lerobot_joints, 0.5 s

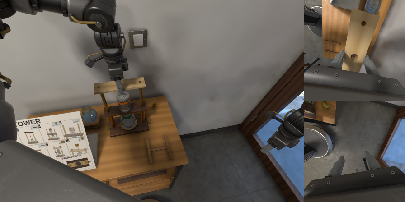R joints 90 37 -120 81 -60 4 -102, 562 -358 122, 0 0 -100, 84 -54 0, 62. L joints 120 41 -124 111 -69 16 100, 495 315 326, 0 0 -100, 84 54 0, 57. Torso joints 833. Base. Head 21 49. Camera 123 28 745, 61 23 -76, 36 -93 0
{"right_j1.pos": 89.9, "right_j2.pos": 37.3, "right_j3.pos": -120.2, "right_j4.pos": 81.3, "right_j5.pos": -60.0, "right_j6.pos": 4.0, "right_j7.pos": -102.0, "right_grip.pos": 57, "left_j1.pos": 120.5, "left_j2.pos": 40.6, "left_j3.pos": -124.0, "left_j4.pos": 111.4, "left_j5.pos": -69.5, "left_j6.pos": 16.4, "left_j7.pos": 99.7, "left_grip.pos": 52, "t1.pos": 832.8, "forward.pos": 0.0, "left.pos": 0.0, "turn_left.pos": 0.0, "pan.pos": 21.1, "tilt.pos": 49.4}

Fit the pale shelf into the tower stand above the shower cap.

{"right_j1.pos": 89.9, "right_j2.pos": 37.3, "right_j3.pos": -120.2, "right_j4.pos": 81.3, "right_j5.pos": -60.0, "right_j6.pos": 4.0, "right_j7.pos": -102.0, "right_grip.pos": 57, "left_j1.pos": 118.9, "left_j2.pos": 40.7, "left_j3.pos": -124.1, "left_j4.pos": 111.4, "left_j5.pos": -68.7, "left_j6.pos": 14.9, "left_j7.pos": 99.7, "left_grip.pos": 43, "t1.pos": 832.8, "forward.pos": 0.0, "left.pos": 0.0, "turn_left.pos": 0.0, "pan.pos": 21.1, "tilt.pos": 49.4}
